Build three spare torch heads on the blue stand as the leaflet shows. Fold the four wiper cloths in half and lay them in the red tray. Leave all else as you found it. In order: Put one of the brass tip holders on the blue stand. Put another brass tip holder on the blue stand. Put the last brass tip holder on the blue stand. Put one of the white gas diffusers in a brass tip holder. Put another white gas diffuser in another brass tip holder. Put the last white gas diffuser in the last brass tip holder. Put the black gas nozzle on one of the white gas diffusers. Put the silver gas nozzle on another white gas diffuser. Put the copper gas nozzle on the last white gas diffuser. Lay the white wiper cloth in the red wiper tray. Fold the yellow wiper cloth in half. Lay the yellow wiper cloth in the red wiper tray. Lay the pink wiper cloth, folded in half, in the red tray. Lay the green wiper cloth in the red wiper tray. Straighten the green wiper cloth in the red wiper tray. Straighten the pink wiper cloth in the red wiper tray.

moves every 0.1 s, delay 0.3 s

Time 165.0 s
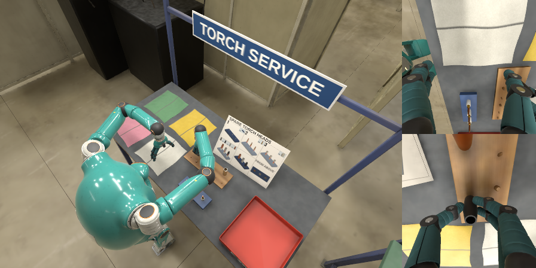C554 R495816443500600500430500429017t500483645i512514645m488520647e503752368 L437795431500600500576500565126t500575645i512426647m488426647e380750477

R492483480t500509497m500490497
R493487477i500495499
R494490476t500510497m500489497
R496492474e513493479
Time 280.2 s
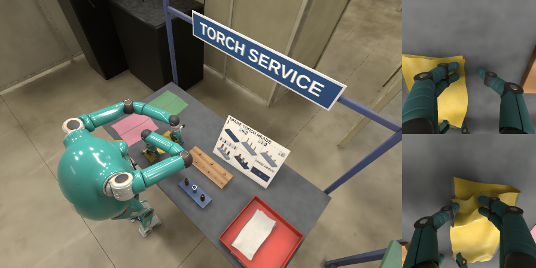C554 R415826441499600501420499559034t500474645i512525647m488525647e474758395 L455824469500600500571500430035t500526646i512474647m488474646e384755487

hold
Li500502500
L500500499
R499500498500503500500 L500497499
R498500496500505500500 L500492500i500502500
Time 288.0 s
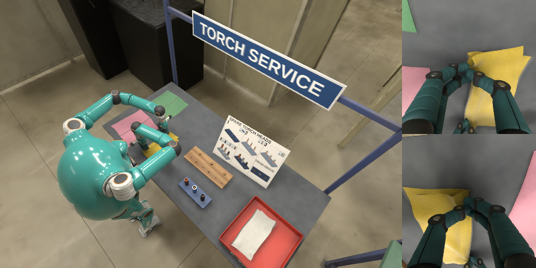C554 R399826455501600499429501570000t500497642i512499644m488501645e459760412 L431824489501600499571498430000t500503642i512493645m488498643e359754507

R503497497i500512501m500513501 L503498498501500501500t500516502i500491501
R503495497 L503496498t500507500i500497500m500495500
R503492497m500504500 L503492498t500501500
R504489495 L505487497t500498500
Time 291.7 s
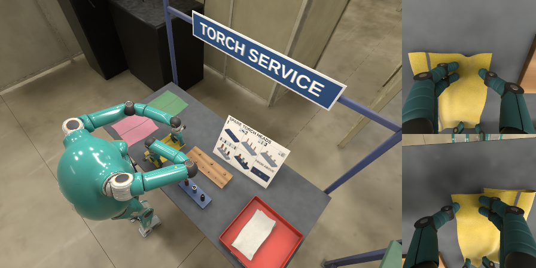C554 R423826427498600501429498570034t500474645i512526646m488525647e482757380 L457824466499600502571502430035t500526645i512474647m488475646e386755483

R504500496 Li500501500
Rt500498500 L502501499i500499500
Ri500498500 Lm500503500
hold
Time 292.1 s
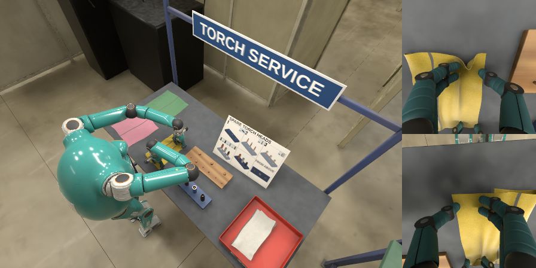C554 R425826424498600501429498570033t500475645i512526647m488525647e483756375 L460824463498600501571502430034t500525645i512476647m488473646e389755478

hold
Rt500499501 Lm500503499
hold
Li500501500m500503499
hold
Ri500501500
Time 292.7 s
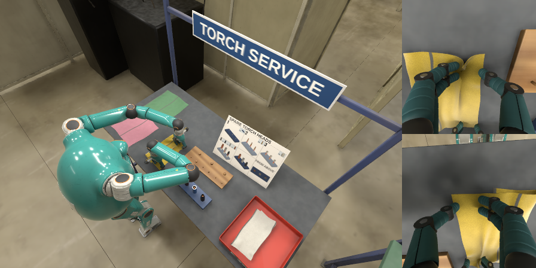C554 R426826424498600501429498571034t500474645i512525647m488525646e483756375 L461824462499600501571502430034t500526645i512474647m488475647e390755478

Rt500499500 Lm500499500
R500497500 L500497500
R500492500500501500500 L500492501499501500500
R499487502 L499485502
R497484505500501500500t500501500 L497481502500502500500
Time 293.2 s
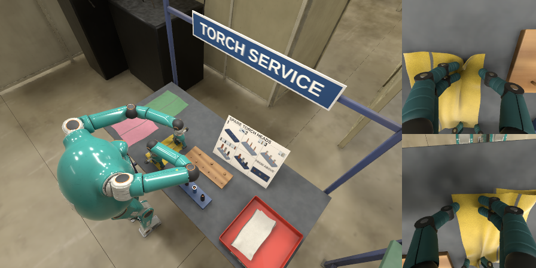C554 R426826423498600501429498570034t500473646i512525647m488525646e483756375 L461824462499600501571502430034t500526645i512475647m488476646e390755478

R493483511500501500500 L494481504
R490484517500501500500 L490483507500501500500
R486489522500501500500 L486488511500501500500
R483493525500502500500 L483493515500501500500
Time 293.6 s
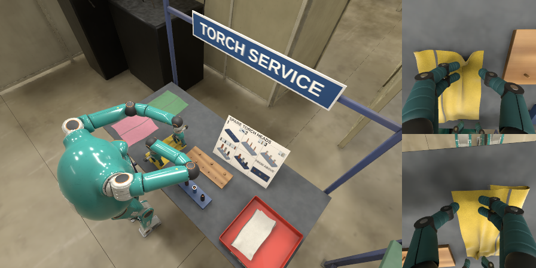C554 R425820425499600501430498572034t500473646i512525647m488525646e483753376 L460817463499600501569501428034t500526645i512475647m488475646e389752480

R483499524 L482500515
R484504521500501500500 L483506514499501500500
R487509517500501500500 L487512511
R490512512500501500500 L491514508500501501500
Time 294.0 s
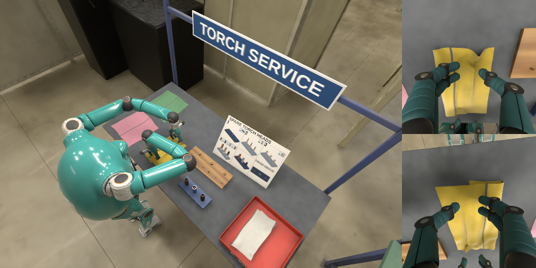C554 R418816436499600501432498573034t500474646i512525647m488525646e478752390 L452813469500600501568501427034t500526645i512475647m488475646e382749490

R495509506 L495511504
R499504502 L498505501500501500500
hold
hold
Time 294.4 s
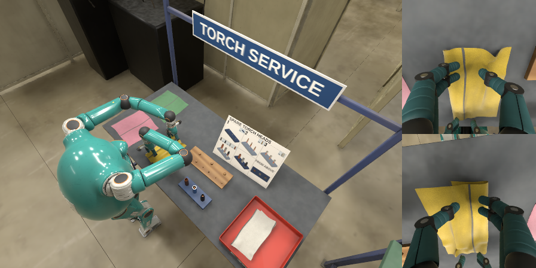C554 R413820441499600501433499574034t500474646i512525647m488525646e474755396 L448818473499600501567501426034t500526645i512475647m488475646e378751493

hold
hold
R499506501500499500500 L498505502500499500500
R499511502500498500500 L496510504500498500500
R499512502500498500500 L496512504500497500500
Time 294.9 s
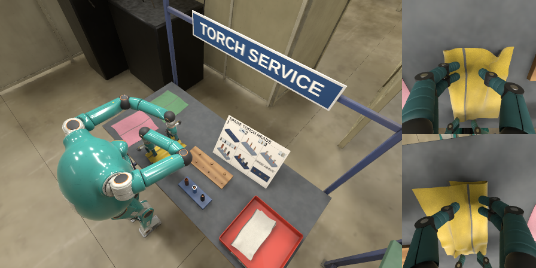C554 R413820442499600501433499574034t500474646i512525647m488525646e474755396 L448818473499600501567501426034t500526645i512475647m488475646e378752494

R499509501501498500500 L497510503
R500507500500498500500 L498508501501498500500
R500506500500498500500 L500506500501498500500
hold
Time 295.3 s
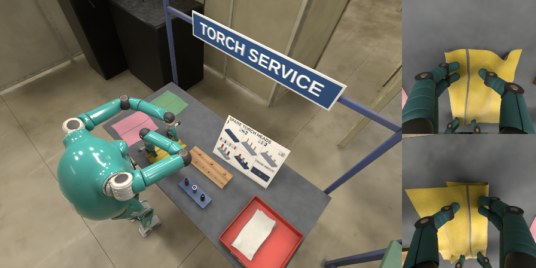C554 R413825442499600501431498572034t500474646i512525647m488525646e473758396 L446823474499600501569501428034t500526645i512475647m488475646e376754495

Rm500501500
Rt500501499
Rt500505499i500498500m500498500 Lt500495499i500504499m500503499
Rt500508498i500496499m500496499 Lt500491497i500507498m500507498
Rt500510497i500493498m500493498 Lt500488497i500510498m500509498
Rt500511497i500492498m500492498 Lt500489497i500510498m500509498
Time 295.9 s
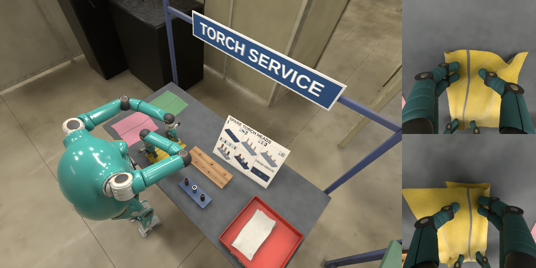C554 R413826442499600501429498571033t500474646i512524646m488523646e473759396 L446824474499600501571502429034t500526645i512475647m488475646e376755494

Rt500511497i500491498m500491498 Lt500488496i500510497m500510497
Rt500510497i500491498m500491498 Lt500490497i500509498m500509498
Rt500509497i500492498m500492498 Lt500494499m500506499
Rt500504500i500495500m500496500 Lt500500501i500502500m500502501
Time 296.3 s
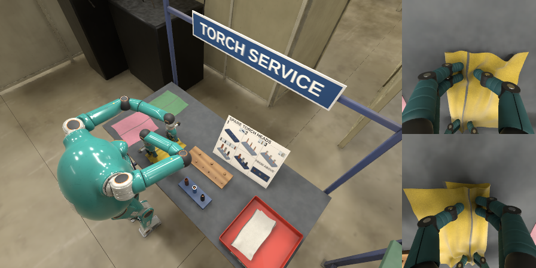C554 R413826442499600501429498571017t500484643i512518645m488517644e473759396 L446824474499600501571502429014t500515643i512484645m488483644e376755494

Rt500499502i500499501m500499501 Lt500502502i500500501m500500501
Rt500497503i500501502m500501502 Lt500504503i500499502m500499502
Rt500497502 Lt500504503i500498502m500498502
Rt500497502m500502502
